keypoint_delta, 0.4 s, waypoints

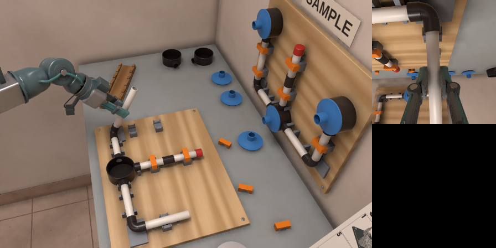R -185 688 720, 61 77 19, -27 -1 96, 18. Base. Camera 1662, 1 72 69, 100 -1 0

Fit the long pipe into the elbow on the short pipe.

R617515531357556471364556451 B500500500
